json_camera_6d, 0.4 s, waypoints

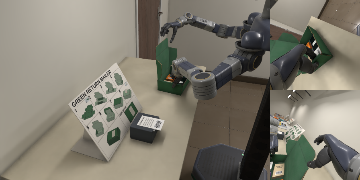R 213 -346 1454, -39 92 -3, -70 -32 -64, 76, tips 15 1 124, 24 92 125, 6 92 125, -9 40 65, -21 39 60. L 243 -28 1363, -28 73 63, -46 47 -75, 3, tips 15 -36 122, 21 -54 124, 6 -54 124, -10 -42 56, -22 -42 51. Base. Camera 742, -2 -86 -51
{"right": {"position": [0.213, -0.346, 1.454], "rotation": [0.602, 0.228, -0.765, -0.696, -0.318, -0.643], "gripper": 0.076, "thumb": [0.015, 0.001, 0.124], "index": [0.024, 0.092, 0.125], "middle": [0.006, 0.092, 0.125], "ring": [-0.009, 0.040, 0.065], "little": [-0.021, 0.039, 0.060]}, "left": {"position": [0.243, -0.028, 1.363], "rotation": [0.843, 0.500, -0.200, -0.458, 0.471, -0.754], "gripper": 0.003, "thumb": [0.015, -0.036, 0.122], "index": [0.021, -0.054, 0.124], "middle": [0.006, -0.054, 0.124], "ring": [-0.010, -0.042, 0.056], "little": [-0.022, -0.042, 0.051]}, "base": [0.000, 0.000, 0.000]}

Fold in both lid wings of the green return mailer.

{"right": {"position": [0.210, -0.310, 1.463], "rotation": [0.665, 0.205, -0.718, -0.646, -0.325, -0.691], "gripper": 0.076, "thumb": [0.015, 0.002, 0.124], "index": [0.024, 0.092, 0.125], "middle": [0.006, 0.091, 0.125], "ring": [-0.009, 0.040, 0.065], "little": [-0.021, 0.039, 0.059]}, "left": {"position": [0.242, -0.023, 1.365], "rotation": [0.845, 0.495, -0.202, -0.456, 0.469, -0.757], "gripper": 0.000, "thumb": [0.019, -0.063, 0.110], "index": [0.021, -0.040, 0.118], "middle": [0.005, -0.040, 0.116], "ring": [-0.010, -0.042, 0.057], "little": [-0.021, -0.041, 0.052]}, "base": [0.000, 0.000, 0.000]}
